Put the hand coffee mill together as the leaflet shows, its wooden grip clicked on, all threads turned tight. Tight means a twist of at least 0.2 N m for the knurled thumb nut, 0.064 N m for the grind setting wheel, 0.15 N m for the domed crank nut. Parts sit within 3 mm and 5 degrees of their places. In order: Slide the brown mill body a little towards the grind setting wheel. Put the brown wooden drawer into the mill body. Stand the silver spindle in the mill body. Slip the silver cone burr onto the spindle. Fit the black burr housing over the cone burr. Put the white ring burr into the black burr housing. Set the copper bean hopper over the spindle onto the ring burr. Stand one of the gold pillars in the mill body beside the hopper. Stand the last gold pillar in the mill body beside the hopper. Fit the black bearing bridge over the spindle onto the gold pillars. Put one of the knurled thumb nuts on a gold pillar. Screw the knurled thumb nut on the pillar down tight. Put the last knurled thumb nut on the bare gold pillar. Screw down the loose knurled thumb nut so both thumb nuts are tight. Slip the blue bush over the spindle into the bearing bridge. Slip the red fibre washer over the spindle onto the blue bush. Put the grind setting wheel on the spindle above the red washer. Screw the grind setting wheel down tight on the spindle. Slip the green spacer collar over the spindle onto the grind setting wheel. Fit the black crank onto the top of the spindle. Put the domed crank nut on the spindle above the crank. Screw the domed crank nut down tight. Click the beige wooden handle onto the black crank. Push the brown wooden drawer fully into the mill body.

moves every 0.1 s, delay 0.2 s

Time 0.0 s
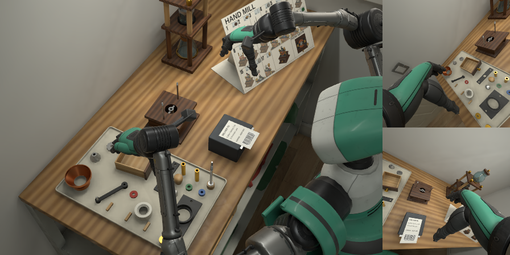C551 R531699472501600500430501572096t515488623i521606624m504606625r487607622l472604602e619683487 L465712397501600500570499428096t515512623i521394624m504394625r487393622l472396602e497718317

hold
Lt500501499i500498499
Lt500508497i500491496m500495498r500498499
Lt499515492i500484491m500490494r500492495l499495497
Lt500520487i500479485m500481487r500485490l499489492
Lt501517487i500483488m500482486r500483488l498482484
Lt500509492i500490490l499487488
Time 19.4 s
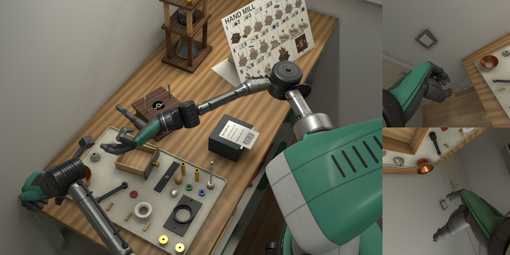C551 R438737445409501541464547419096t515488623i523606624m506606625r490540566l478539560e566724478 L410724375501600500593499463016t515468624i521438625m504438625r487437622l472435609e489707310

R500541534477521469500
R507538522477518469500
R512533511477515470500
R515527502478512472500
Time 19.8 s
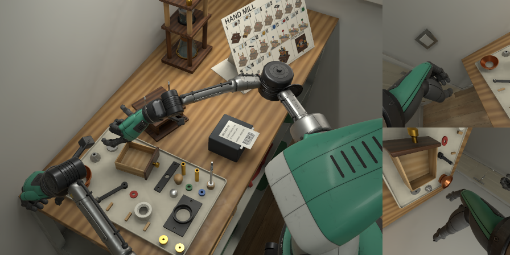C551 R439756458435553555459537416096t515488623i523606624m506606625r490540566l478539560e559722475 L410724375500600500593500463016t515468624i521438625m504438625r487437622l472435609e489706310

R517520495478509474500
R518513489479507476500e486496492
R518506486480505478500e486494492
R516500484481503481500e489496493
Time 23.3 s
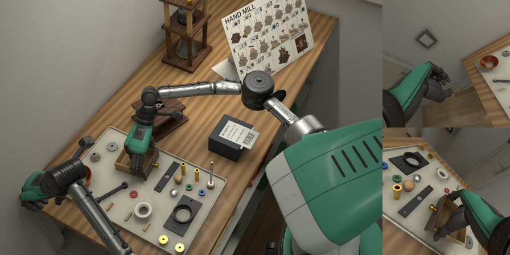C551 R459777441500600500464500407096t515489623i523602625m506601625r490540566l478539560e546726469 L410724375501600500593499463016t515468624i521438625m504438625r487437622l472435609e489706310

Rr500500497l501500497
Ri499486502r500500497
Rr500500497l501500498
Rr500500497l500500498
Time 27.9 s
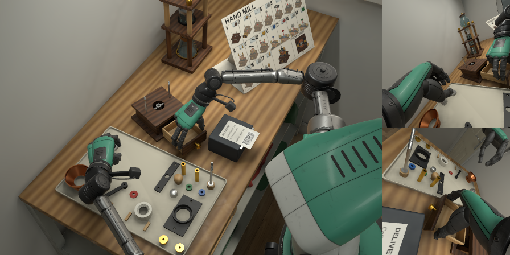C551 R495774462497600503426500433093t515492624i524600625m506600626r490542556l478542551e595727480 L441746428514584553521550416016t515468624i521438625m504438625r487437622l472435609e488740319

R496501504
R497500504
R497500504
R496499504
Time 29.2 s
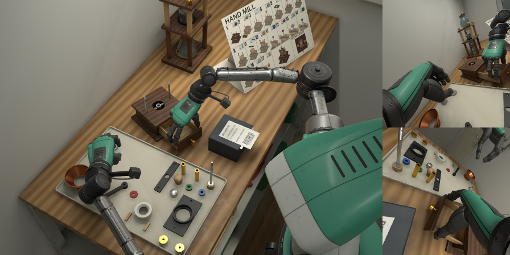C551 R491775467497600503426500433093t515492624i524600625m506600626r490542556l478542551e591727480 L441746428514584553521550416016t515468624i521438625m504438625r487437622l472435609e488740319

R487500514
R486500515e485494501
R487500514e485496499
R490499511e488496500
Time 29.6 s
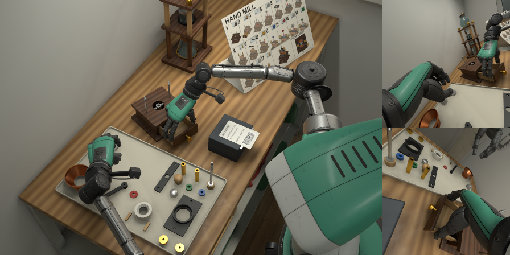C551 R487775472497600503426500433093t515492624i524600625m506600626r490542556l478542551e586726480 L441746428514584553521550416016t515468624i521438625m504438625r487437622l472435609e488740319

R495502506e495500499
R497500503
hold
hold
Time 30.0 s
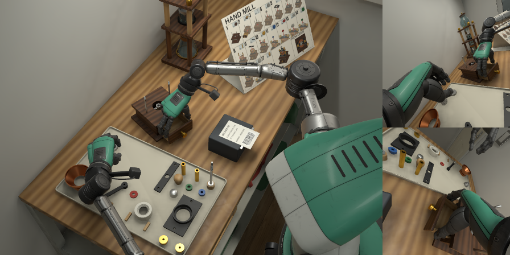C551 R484775475497600503426500433093t515492624i524600625m506600626r490542556l478542551e582726480 L441746428514584553521550416016t515468624i521438625m504438625r487437622l472435609e488740319

hold
Rt501516503i499489502m500492500r500501500
Rt500505501i500496501m500497500r500501500
Rt500499500i500501500m500501500r500499500
Rt500499500i500501500r500499500
Rt500499500i500502500m500502500
Rt500499500i500502500m500503500
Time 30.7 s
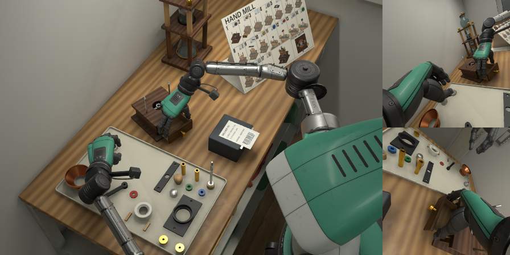C551 R483775475497600503426500433096t515489623i524601625m506601626r490542556l478542551e582726480 L441746428514584553521550416016t515468624i521438625m504438625r487437622l472435609e488740319

Ri500502500
Rm500501500
Rt500501500i500501500r500499502l500499502
Rr500499504
Rl501498505
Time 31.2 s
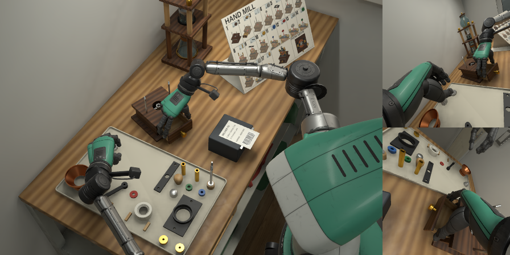C551 R483775475497600503426500433096t515488623i524605625m507604626r490542556l478542551e582726480 L441746428514584553521550416016t515468624i521438625m504438625r487437622l472435609e488740319

R500498500i500499500r500499506l501499504
R501487500m500501499l500500503
R502475499r500500504l500500502
R509471498504497503500m500501500r500500502l500500502
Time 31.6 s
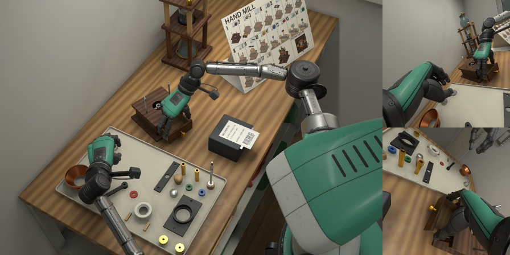C551 R483774475497600503426500433096t515489623i524604625m507604625r490540563l478540557e582725480 L441746428514584553521550416016t515468624i521438625m504438625r487437622l472435609e488740319

R517475497507495505500r500500502
R523484497511492508500
R526493497513491509500
R527499497513490509500l501499501
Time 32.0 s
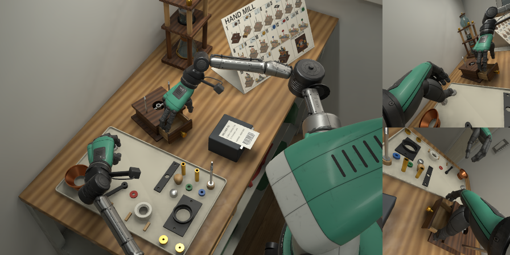C551 R489764475490599512430501428096t515489623i524604625m507605625r490540566l478540558e590725480 L441746428514584553521550416016t515468624i521438625m504438625r487437622l472435609e488740319

R527501497513490509500
R525504497513490509500e534510493
R521510497513491508500e531511493
R516527498508494505500e524509493
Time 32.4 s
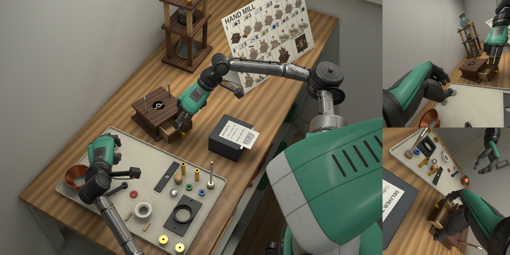C551 R498764474476593526439506421096t515489623i524604625m507605625r490540566l479539559e605728478 L441746428514584553521550416016t515468624i521438625m504438625r487437622l472435609e488740319

R510540500e516505495
R500533506e502502499 Le501496499
R490516513500500500500
R485502517
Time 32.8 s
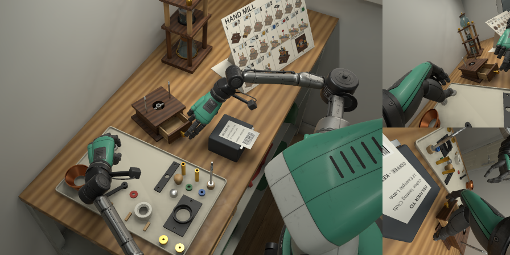C551 R503776474468589533444511418096t515489623i524604625m507605625r490540566l479539559e611731476 L441746428514584553521550416016t515468624i521438625m504438625r487437622l472435609e488740319

R485502516
R487499514
R490499511
hold
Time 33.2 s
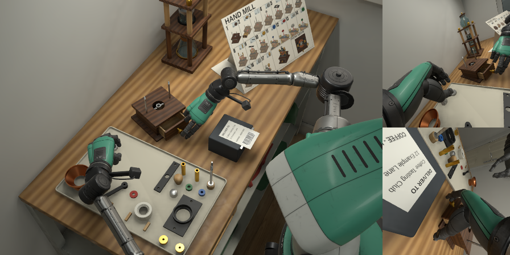C551 R498777480468589533444511418096t515489623i524604625m507605625r490540566l479539559e605729478 L441746428514584553521550416016t515468624i521438625m504438625r487437622l472435609e488740319

hold
R500499500
hold
hold
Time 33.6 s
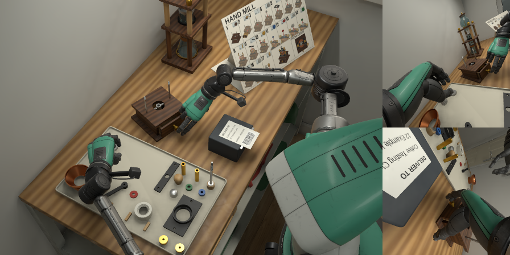C551 R496777482468589533444511418096t515489623i524604625m507605625r490540566l479539559e604729478 L441746428514584553521550416016t515468624i521438625m504438625r487437622l472435609e488740319

R499500501
R497500503
R496500504
R496500504
R496500504
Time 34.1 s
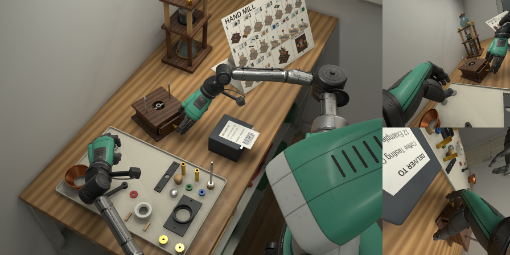C551 R495777483468589533444511418096t515489623i524604625m507605625r490540566l479539559e603729479 L441746428514584553521550416016t515468624i521438625m504438625r487437622l472435609e488740319

R497499504m499499500
R498499503
hold
R501500500
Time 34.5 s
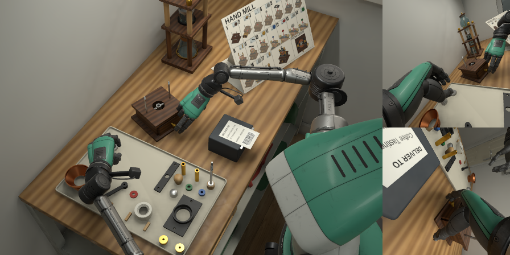C551 R494777485468589533444511418096t515489623i524604625m507605625r490540566l479539559e601729479 L441746428514584553521550416016t515468624i521438625m504438625r487437622l472435609e488740319

hold
hold
Rm499498500
hold
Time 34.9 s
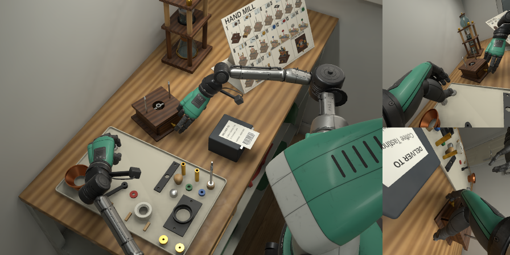C551 R494777485468589533444511418096t515489623i524604625m507605625r490540566l479539559e601729479 L441746428514584553521550416016t515468624i521438625m504438625r487437622l472435609e488740319

hold
R504499496
R507499492
R506500493
R503500497m500501500
hold
Rm501501500
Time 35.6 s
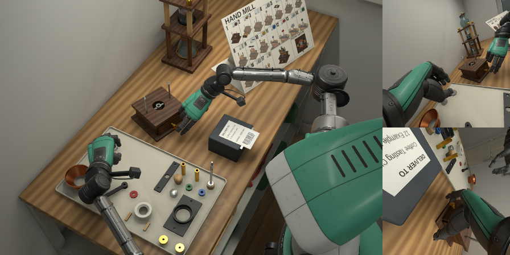C551 R496777482468589533444511418096t515489623i524604625m506603625r490540566l479539559e604729478 L441746428514584553521550416016t515468624i521438625m504438625r487437622l472435609e488740319

hold
hold
Ri498501500m499488501
Ri495501500m498458487
Rt500499500i493501499m499443463
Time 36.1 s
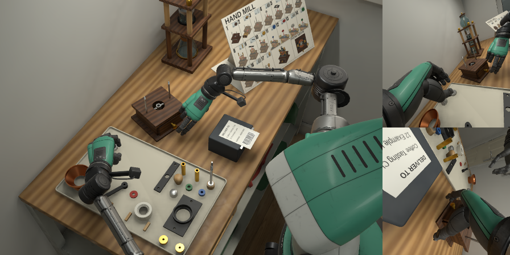C551 R496777482468589533444511418096t515489623i523605624m506602626r490540566l479539559e604729478 L441746428514584553521550416016t515468624i521438625m504438625r487437622l472435609e488740319

Ri494500499m501457455
Rt500499500m501482467
Ri498501500m501496486
Rm500499493
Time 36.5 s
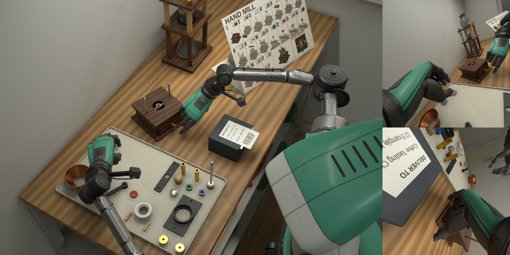C551 R496777482468589533444511418072t515488623i516605624m506544582r490540566l479539559e604729478 L441746428514584553521550416016t515468624i521438625m504438625r487437622l472435609e488740319

hold
Rm500500497
R500495500t500505501i500489502
R500486500t500510502i500484502
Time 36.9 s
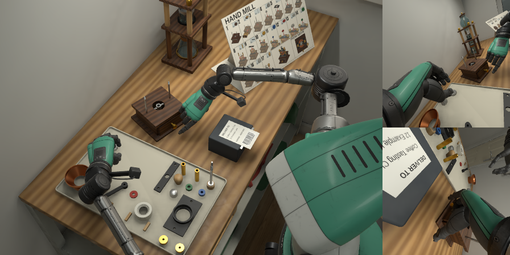C551 R496777482468589533444511418072t515488623i515606624m506543575r490540566l479539559e604729478 L441746428514584553521550416016t515468624i521438625m504438625r487437622l472435609e488740319

R501474496499501499500t500512501i500485501
R503464489498501498500t500513500i500489500
R506462478495502495500t500510500i500489500
R508469465491504492500t500511500i500488500
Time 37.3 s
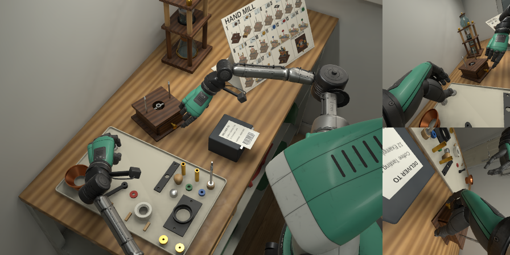C551 R496768481469590532444510418050t515501625i515588625m506544575r490540566l479539559e603728478 L441746428514584553521550416016t515468624i521438625m504438625r487437622l472435609e488740319

R510477456488506489500t500512500i500489500
R511482452487506488500t500510500i500488500
R512483451487505489500t500510500i500489500
R512483451487505489500t500509500i500494500
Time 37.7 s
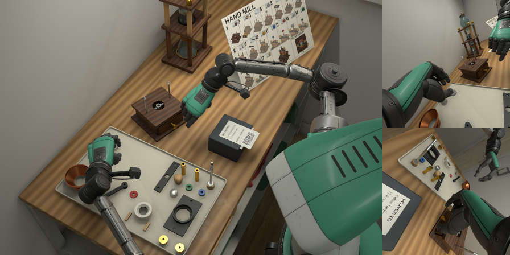C551 R501757461486597518439506421027t515516625i515572626m506543574r490540566l479539559e601727479 L441746428514584553521550416016t515468624i521438625m504438625r487437622l472435609e488740319

R512482451487506488500t500510500i500497500
R512483452487506488500t500501499i500495499
R512484452487506489500t500507498i501489497m500500498r500500498l500500499
R512485454487505489500t500503500i499500500m500501500r500501500l500500501
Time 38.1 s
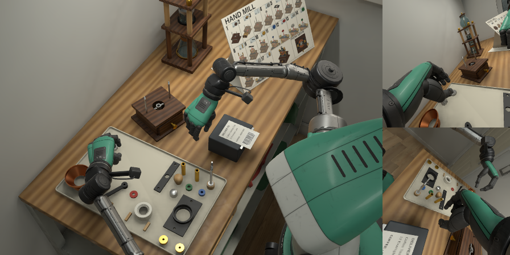C551 R506751443500600503434503425016t515524625i515567626m506543574r490540566l479539559e596725480 L441746428514584553521550416016t515468624i521438625m504438625r487437622l472435609e488740319

R510486458489505490500t500507499i500496499m500500499r500500499l500500499
R508488467491504492500t501513497i501490497m500500497r500501498l500500498
R506492476493503494500t500499501i500503501m500500501r500500501l501500500
R504495485495502496500i499508502
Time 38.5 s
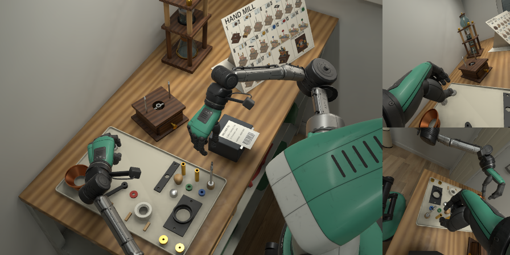C551 R510745426514598488429501430004t515532623i516559624m506544573r490540565l478539558e592723480 L441746428514584553521550416016t515468624i521438625m504438625r487437622l472435609e488740319

R502497492m500500502r500500502l500500502
R501499497t500497500
hold
hold
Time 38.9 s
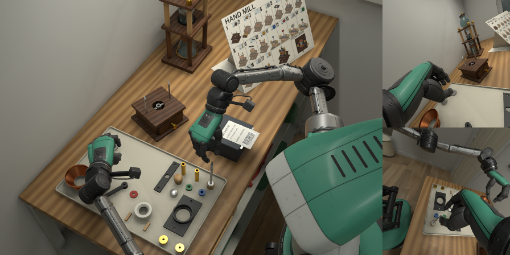C551 R511744421517597483428501431012t515527624i515566626m506544574r490541566l478539560e591723480 L441746428514584553521550416016t515468624i521438625m504438625r487437622l472435609e488740319

hold
R500509499
R500519499
R500529499
R500533500
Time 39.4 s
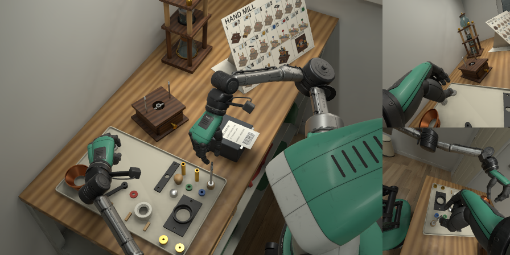C551 R511747421517597483428501431013t515527624i515566626m506544574r490541566l478539560e592724480 L441746428514584553521550416016t515468624i521438625m504438625r487437622l472435609e488740319

R500525500
R500513500
hold
hold
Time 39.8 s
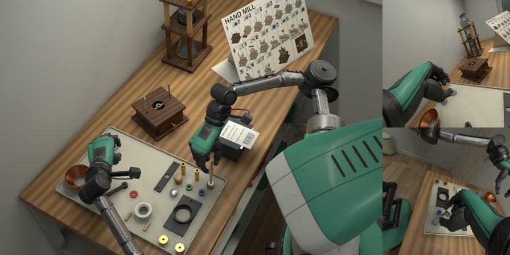C551 R511757421517597483428501431013t515527624i515566626m506544574r490541566l478539560e594726480 L441746428514584553521550416016t515468624i521438625m504438625r487437622l472435609e488740319

hold
Rt500504500i500495500
hold
Rt500504500i501494500
Rt500504500i501494500
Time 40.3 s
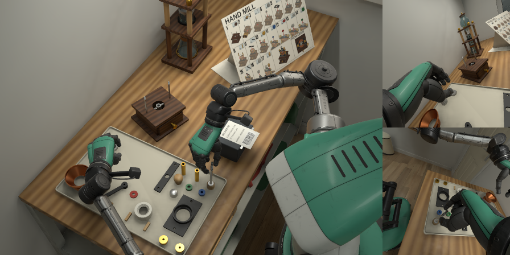C551 R511758421517597483428500431008t515530624i515563626m506544574r490541566l478539560e594726480 L441746428514584553521550416016t515468624i521438625m504438625r487437622l472435609e488740319

Ri501494500
Rt499503500i500494500
Rt499503500i500494499
Rt500504500i501495499
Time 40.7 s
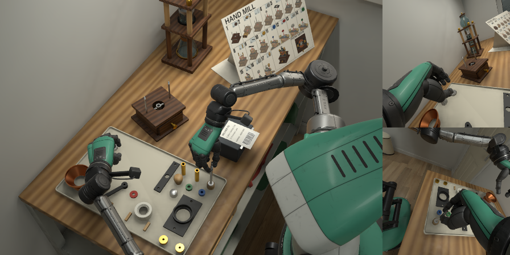C551 R511757421517597483428500431000t515534624i516555626m506544574r490541566l478539560e594726480 L441746428514584553521550416016t515468624i521438625m504438625r487437622l472435609e488740319

Rt500501500i500498499
Rt501505498i501494498m500500499r500500499l501500499
Rt501509497i501490497m500500497r500500497l501500497
Ri502490497
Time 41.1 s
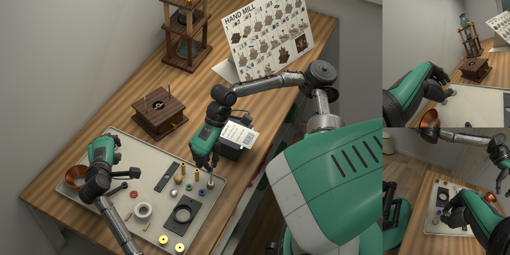C551 R511757421517597483428500431000t515534624i516554626m506544574r490541566l479539560e594726480 L441746428514584553521550416016t515468624i521438625m504438625r487437622l472435609e488740319

Rt501509497i502490496m500500497r500500497l501500497
Rt501510497m500500497r500500497l501500497
Rm500500497
Rm500500497r500500497l500500498
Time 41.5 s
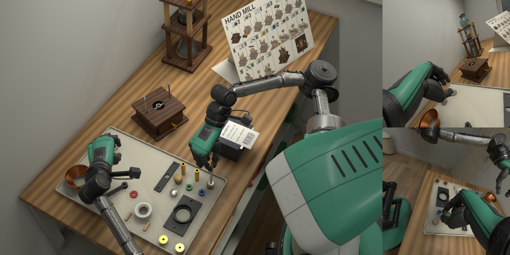C551 R511758421517597483428500431000t515535624i517553625m506544569r490540562l479539555e594726480 L441746428514584553521550416016t515468624i521438625m504438625r487437622l472435609e488740319

Rm500500497r500500497l500500498
hold
Rt502510497m500500497r500501497l500501498
hold
hold
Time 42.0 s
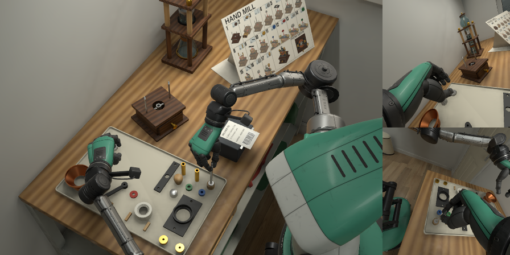C551 R511758421517597483428500431000t515535624i517553625m506544566r490540558l479540553e594726480 L441746428514584553521550416016t515468624i521438625m504438625r487437622l472435609e488740319

R500496499i501491497m500501498r499501499l500501499
R500493499
R500488500
R500484501r500502499l500501499
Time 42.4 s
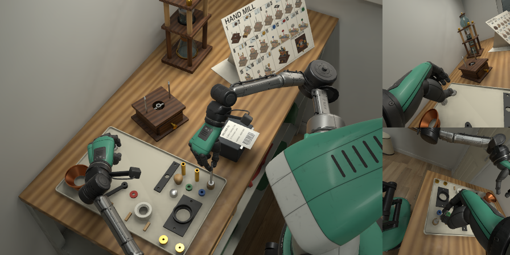C551 R511756421517597483428500431000t515535624i516553626m506545563r490542557l478541551e594725480 L441746428514584553521550416016t515468624i521438625m504438625r487437622l472435609e488740319

R499477503
R497471506499501500500
R493468511499502500500
R490468516500503500500
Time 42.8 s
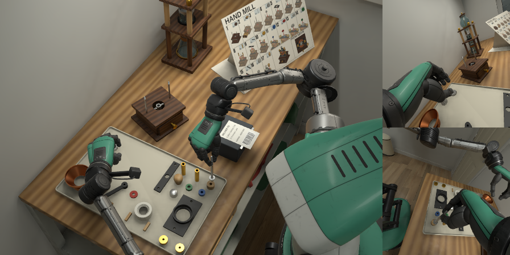C551 R510746423516597482427500432000t515535624i516553626m506545563r490543556l478542550e592724480 L441746428514584553521550416016t515468624i521438625m504438625r487437622l472435609e488740319

R486472522500504500500
R482476529500505500500
R479483535500507500500
R476488540500508500500
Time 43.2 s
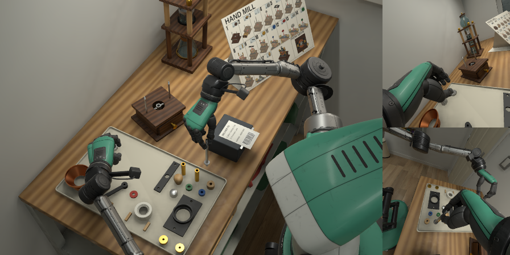C551 R505736431516597481424500435000t515535624i516553626m506545563r490543556l478542550e587722480 L441746428514584553521550416016t515468624i521438625m504438625r487437622l472435609e488740319

R474493543501508500500
R473496545501508500500
R472498545501508500500e484495499
R472498545500509500500e482493498
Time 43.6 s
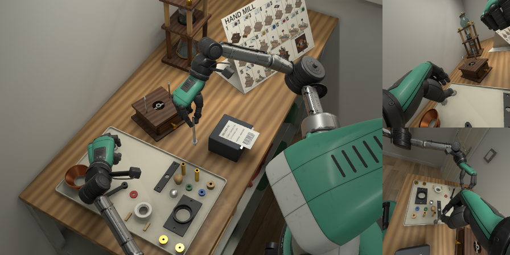C551 R495733448514597480417500444000t515535624i516553626m506545563r490543556l478542550e581721480 L441746428514584553521550416016t515468624i521438625m504438625r487437622l472435609e488740319

R472498546500509500500e479494496
R472499546501509500500e476493496
R472500544501508500500
R473501543501508501500
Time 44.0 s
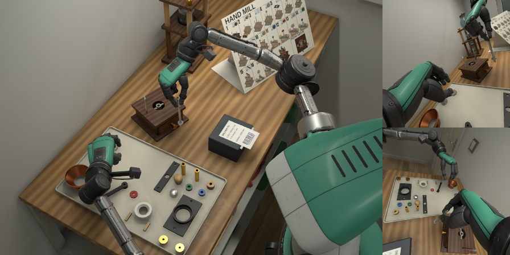C551 R483732467512597478411500455000t515535624i516553626m506545563r490543556l478542550e573718479 L441746428514584553521550416016t515468624i521438625m504438625r487437622l472435609e488740319

R476503539501507501500
R479505535501507500500
R482507529501506500500
R485509524501505500500
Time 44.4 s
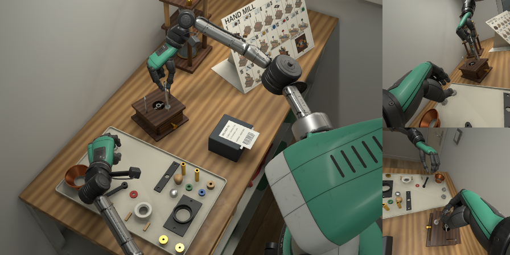C551 R472734486509597476406501465000t515535624i516553626m506545563r490543556l478542550e561716475 L441746428514584553521550416016t515468624i521438625m504438625r487437622l472435609e488740319

R489509517
R493507511501502501500
R496504506
R499502503
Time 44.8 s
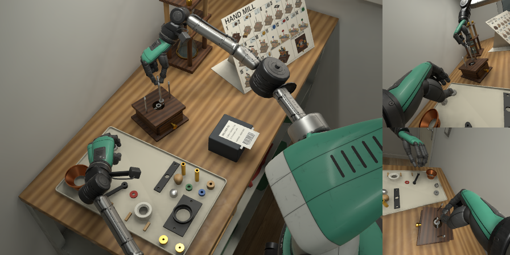C551 R468737492508597477405501469000t515535624i516553626m506545563r490543556l478542550e553715472 L441746428514584553521550416016t515468624i521438625m504438625r487437622l472435609e488740319

R499501501
hold
R500500500
hold
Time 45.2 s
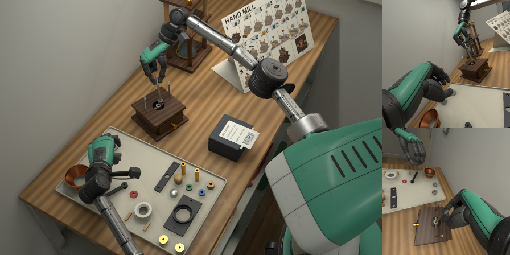C551 R468738493507597477405500469000t515535624i516553626m506545563r490543556l478542550e553715471 L441746428514584553521550416016t515468624i521438625m504438625r487437622l472435609e488740319

hold
hold
hold
R500500500500500501500
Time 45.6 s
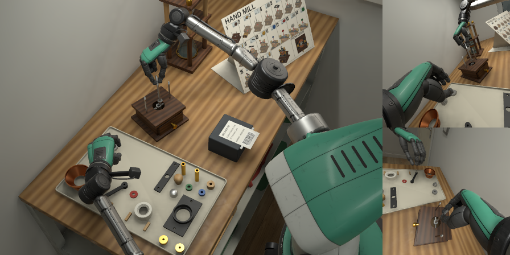C551 R468738493507597477405500469000t515535624i516553626m506545563r490543556l478542550e553715471 L441746428514584553521550416016t515468624i521438625m504438625r487437622l472435609e488740319

R499501501499500502500
R499501501499500503500
R499501501
R499501500500500502500
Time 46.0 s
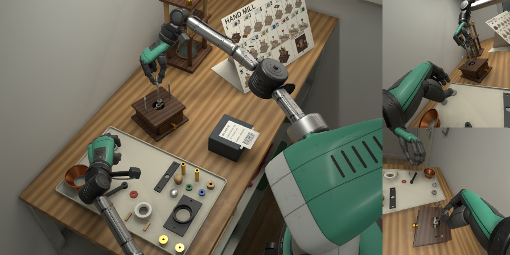C551 R467739493505597476405497469000t515535624i516553626m506545563r490543556l478542550e553716472 L441746428514584553521550416016t515468624i521438625m504438625r487437622l472435609e488740319

hold
hold
hold
hold
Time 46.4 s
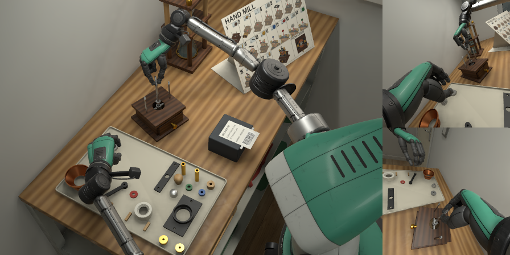C551 R467739493503597476405496469000t515535624i516553626m506545563r490543556l478542550e554717472 L441746428514584553521550416016t515468624i521438625m504438625r487437622l472435609e488740319

R500500500
R500501500
R500502499
R500502499
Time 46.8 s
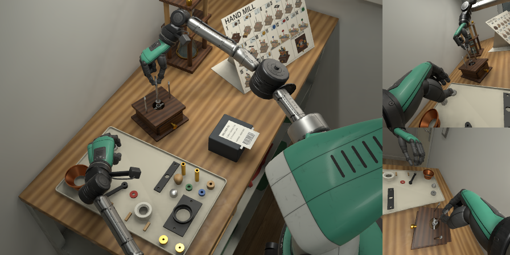C551 R467739493503597476405496469000t515535624i516553626m506545563r490543556l478542550e554717472 L441746428514584553521550416016t515468624i521438625m504438625r487437622l472435609e488740319

R500502500
R500503500
R500504500
R501504500
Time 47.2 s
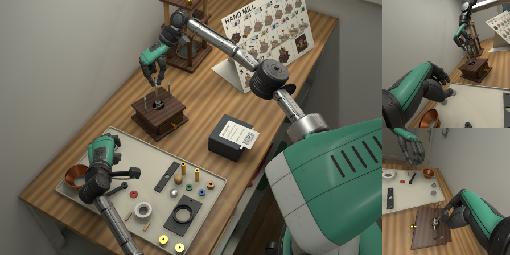C551 R467741493504597476405496469000t515535624i516553626m506545563r490543556l478542550e554718472 L441746428514584553521550416016t515468624i521438625m504438625r487437622l472435609e488740319

R501504500
R501505500
R500505500
R500505500
